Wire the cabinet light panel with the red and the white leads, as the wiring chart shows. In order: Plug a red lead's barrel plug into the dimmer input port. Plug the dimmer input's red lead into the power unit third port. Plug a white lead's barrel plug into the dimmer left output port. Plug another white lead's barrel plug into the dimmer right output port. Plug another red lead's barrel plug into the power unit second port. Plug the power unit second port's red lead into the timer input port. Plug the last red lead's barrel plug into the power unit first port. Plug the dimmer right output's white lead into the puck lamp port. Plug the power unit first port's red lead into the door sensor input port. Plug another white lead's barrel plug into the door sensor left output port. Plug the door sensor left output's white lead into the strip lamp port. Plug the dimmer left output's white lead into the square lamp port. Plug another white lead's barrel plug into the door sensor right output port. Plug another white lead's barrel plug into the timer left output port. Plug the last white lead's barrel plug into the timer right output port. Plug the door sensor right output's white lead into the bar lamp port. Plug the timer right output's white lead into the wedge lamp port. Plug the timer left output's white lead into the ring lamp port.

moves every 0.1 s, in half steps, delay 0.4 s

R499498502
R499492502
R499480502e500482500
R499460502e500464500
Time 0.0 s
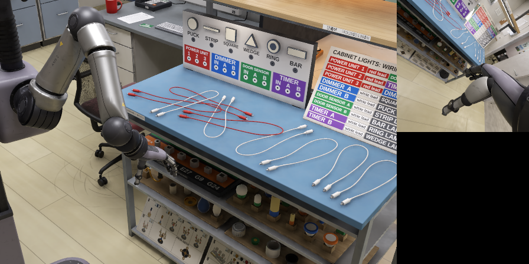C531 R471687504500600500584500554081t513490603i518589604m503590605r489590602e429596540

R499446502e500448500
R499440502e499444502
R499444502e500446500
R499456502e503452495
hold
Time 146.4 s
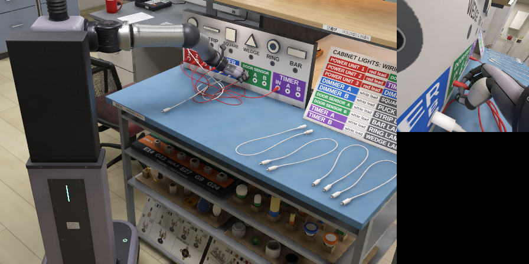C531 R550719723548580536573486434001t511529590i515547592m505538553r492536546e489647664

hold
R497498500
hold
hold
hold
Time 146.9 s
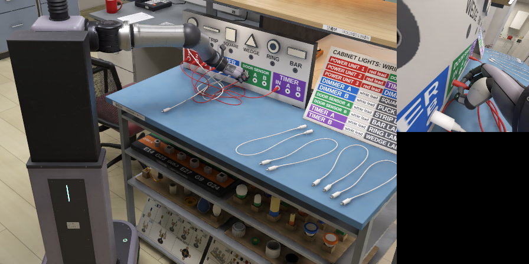C531 R549719722548580536573486434001t513529590i515547592m505538553r492536546e489647663

Rt505521486
Rt504519489i504482487m500500501r500500501
Rt503508495i502493494m500499504r500499504
Rt501497501i499506499m500501506r500498505
R499498501t501493502i498510500m500499508r500497506
Rt501492502i498510500m500499506r500498507
Rt501493500m500499504r500499507
Rt501498499i500502500r500501506
Rt500500499m500500502
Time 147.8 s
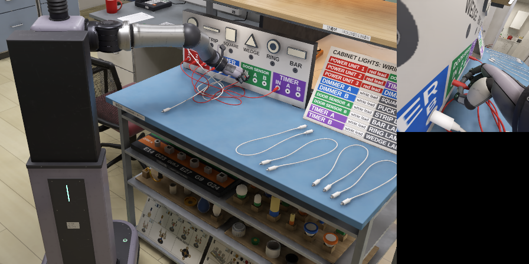C531 R549719722548580536574486434002t513528590i516548591m505537556r492535549e489647663

R499488493i500499500
R499470482
R507454461501504501500r499500500
R521446437501508504500r500500498
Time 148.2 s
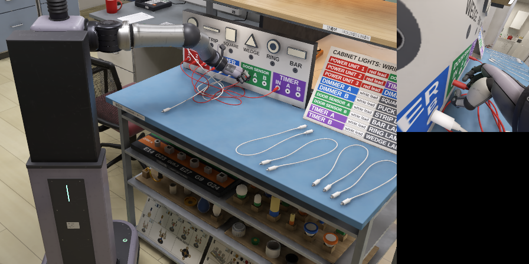C531 R549719722548580536574486434014t515521591i514558592m505536562r492533557e489647663

R536452409500516508500r500500497
R548462387498522513500m500500499
R555476371499528514500
R558486362501530516500
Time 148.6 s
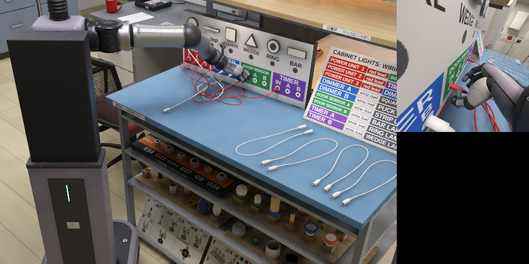C531 R550715720548580536573486433013t514522591i514557592m505536563r492534559e490646659

R554500358502532517500
R550510356502530517500
R535520364502528517500
R521528378502526514500
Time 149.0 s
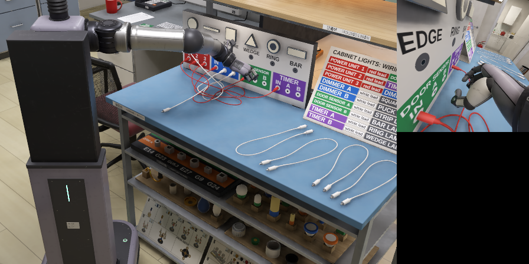C531 R557709703546583531566490426013t514522591i514557592m505536562r492534556e492646644

R504530401501520510500
R492530423500512506500e492498464
R486524450500506503500
hold
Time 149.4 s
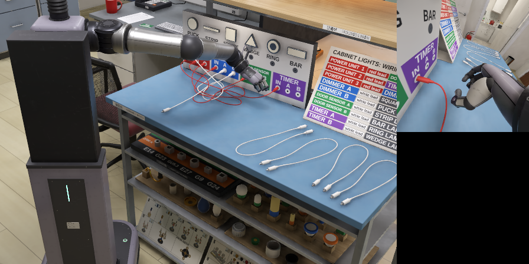C531 R565710680543587524553497416013t514522591i514557592m505536562r492534556e491647633

hold
hold
hold
hold
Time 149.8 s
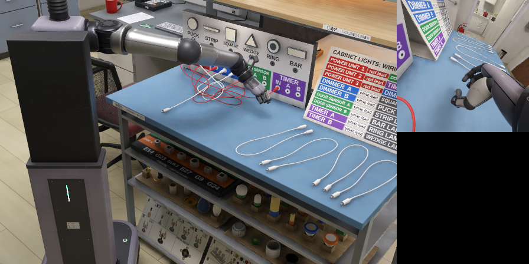C531 R565715665541589521546500411013t514522591i514557592m505536562r492534556e489647626

R497498500
B499499500
B494493500
B484482500
B473470500
B465462500
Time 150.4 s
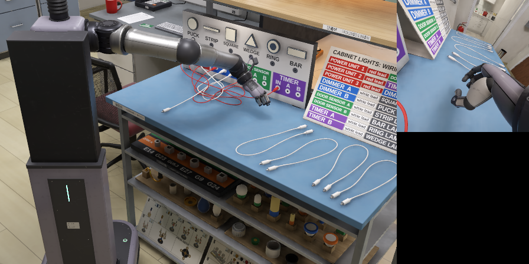C531 R565716664541589521546500411013t514522591i514557592m505536562r492534556e489647625

B462458500
B463459500
B467464500
B474472500
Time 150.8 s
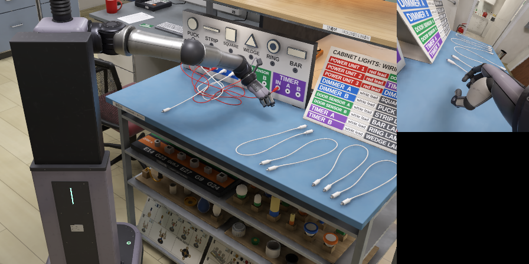C531 R571716659541589520546499411013t514522591i514557592m505536562r492534556e496647620

B484482500
hold
hold
hold
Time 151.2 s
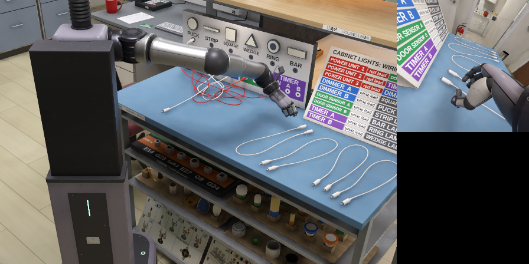C531 R589717643540589521546500411013t514522591i514557592m505536562r492534556e513647605

hold
hold
hold
hold
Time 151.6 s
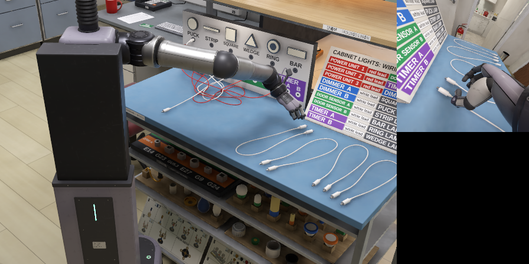C531 R593716639541589521546500411013t514522591i514557592m505536562r492534556e518647600

hold
R504508504
R514522506
R521538511
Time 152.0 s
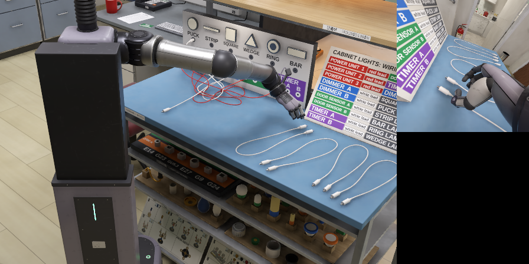C531 R593716639540589521546500411013t514522591i514557592m505536562r492534556e518647601

R524548514
R522552512
R518552511
R512546508
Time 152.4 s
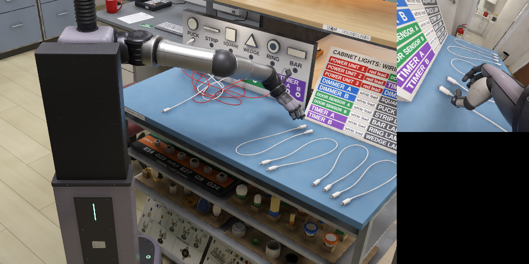C531 R594718640541589521545500411013t514522591i514557592m505536562r492534556e518648602

R508536506
R506524503
R501514501t500504500i500496500
Rt500505500i500495500
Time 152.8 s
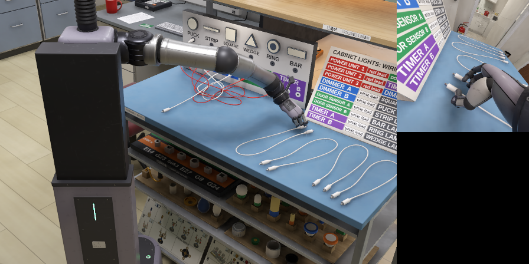C531 R598726642540589521546500411013t514522591i514557592m505536562r492534556e520649612

hold
Ri500495500
Ri501495500
Rt500501500i501495500
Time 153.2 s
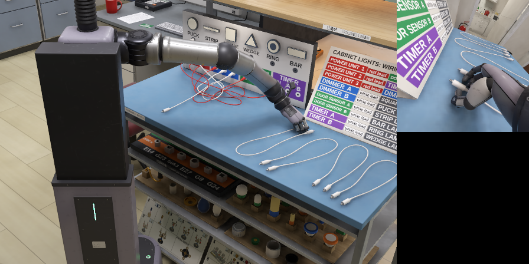C531 R600732642541589521546500411012t514522591i514556592m505536562r492534556e520649621

R497498500t500502500i501495500
Rt500502498i500496498
Rt501511494i502489493m500500498r500500498
Rt503518489i504483487m500500497
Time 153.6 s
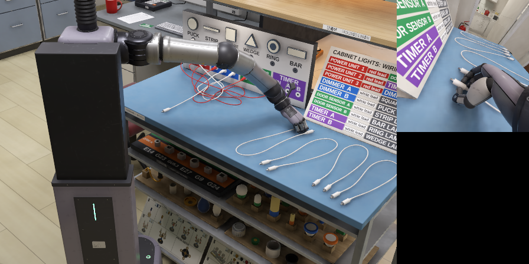C531 R600732642541589521546500411004t514527591i515551592m505536562r492534556e520649621

R497496500t503520488i504483486r500500497
R496486501t503521488i504482487m500500497
R491476502m500500497r500500498
R483458511r500500498
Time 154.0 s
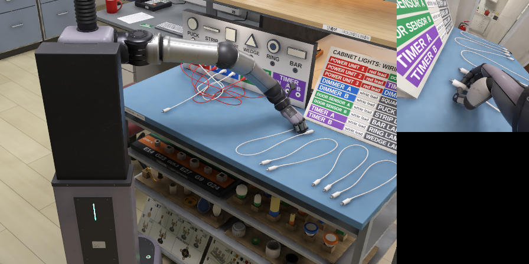C531 R600732642541589521546500411002t514527590i515547591m505536562r492534555e520649621

R472444520t503517490i504484489m500500497r500500498
R452432539r500500498
R431430558t503519488i504482487m500500497r500500498
R409436581499498499500t503520488i504481487r500500498
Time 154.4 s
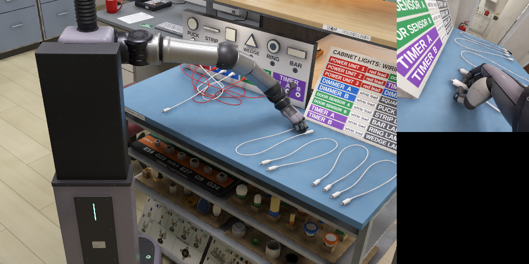C531 R599731643540589521546500411000t514529590i516547591m506536558r492534552e520649619

R393448599499494499500m500501498r500501498
R385464611494486497500r500501498
R381476618493478495500
R383486624492472494500
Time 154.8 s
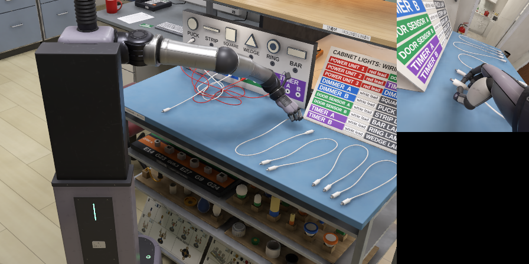C531 R593722648540589521546500411000t515529590i516547591m506536555r492534550e519649610

R386494627492466494500i504481486m500501500r500501499
R393502632490464493500
R404510635490462493500
R424514630490464493500
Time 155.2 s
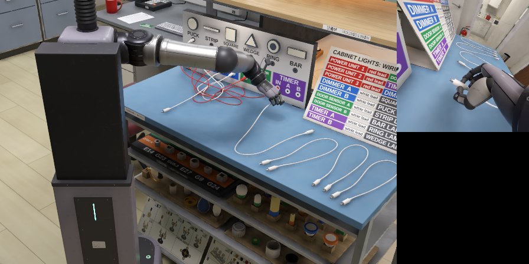C531 R576715664540589521551498414001t514529590i516547591m506537553r492535548e520648611

R447516620492468494500
R473516601494476497500
R493514580497486497500
R505510555
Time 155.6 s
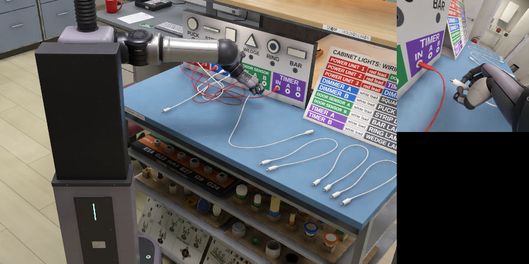C531 R558715686540588525566491426001t514529590i516547591m506538553r492536547e520646625

R507506534
R506502516
R503500506
hold
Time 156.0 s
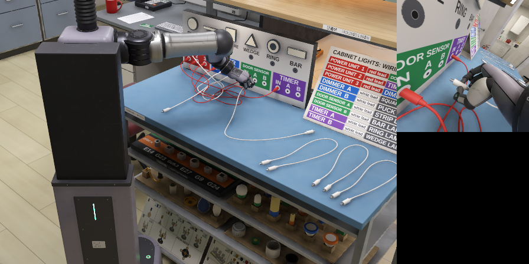C531 R552718704538588527576486437001t514529590i516547591m506538553r492536547e517645642

hold
hold
hold
hold
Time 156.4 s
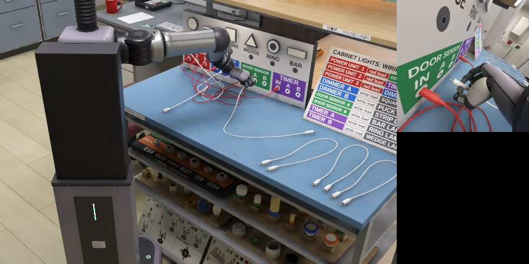C531 R554719708539588527577486437001t514529590i516547591m506538553r492536547e515645647

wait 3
R507500513503506497500
R515502525506510495500
R517502528506510495500
R515500525
R511498515503502497500
R508496512504500496500
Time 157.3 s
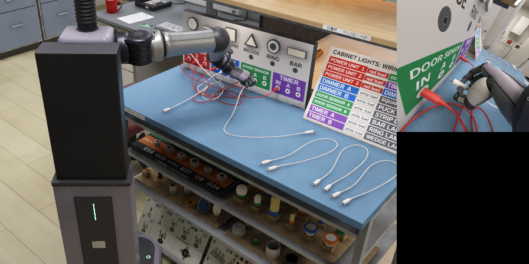C531 R554719709539588527576486436001t514529590i516547591m506538553r492536547e515645648

R504494507506498495500
R501494507506498495500
hold
R500496506
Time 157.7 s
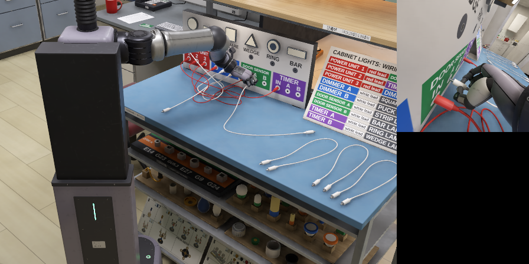C531 R557720713542586528573486433001t514529590i516547591m506538553r492536547e512646653

hold
Rt505520487
hold
hold
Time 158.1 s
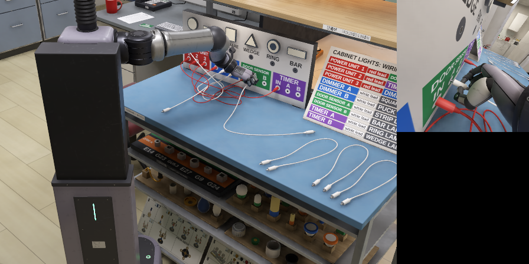C531 R558719713544584530573486433001t514529590i516547591m506538553r492536547e512646653

R500496506503500497500
R501496507506498495500
R502496511510496491500
R505498514512496489500
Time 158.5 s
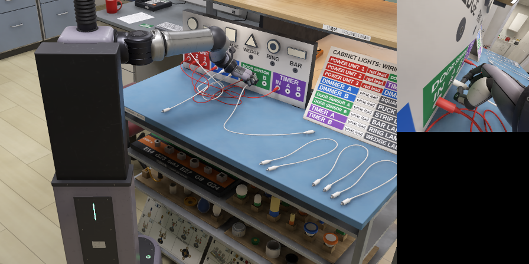C531 R558719713544584531573486433001t514529590i516547591m506538553r492536547e512646653

R505498517513496491500
R505496520
R508496523t504521487i505479485
R509496524
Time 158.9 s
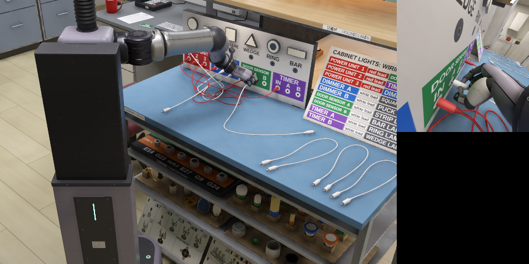C531 R558719714547582534573486434001t514529590i515547592m506538553r492536547e512646653

R506498524
R505496520
hold
R501498513
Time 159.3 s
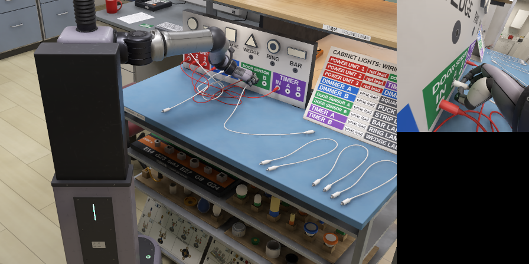C531 R559719715549579538574486434001t512529590i515547592m506538553r492536547e512647653

R497498508
R496498504
R493498501
R494498500
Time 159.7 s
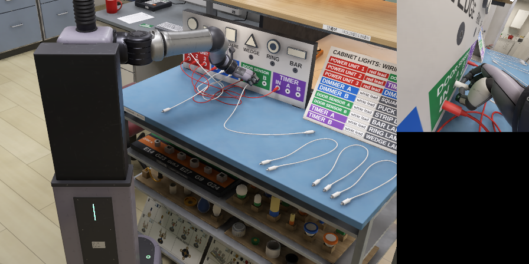C531 R559719716549579538573486434001t510530589i515548592m506538553r492536547e511647655

hold
R494498503
hold
hold
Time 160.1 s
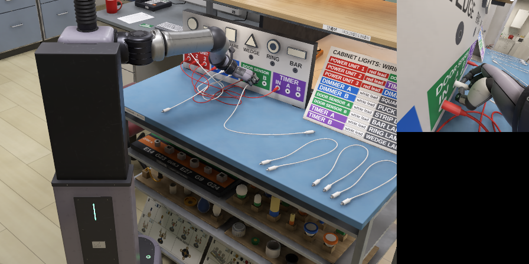C531 R559719716549579538574486434001t511530589i515548592m506538553r492536547e512647654

R497498500500500500500
hold
hold
hold
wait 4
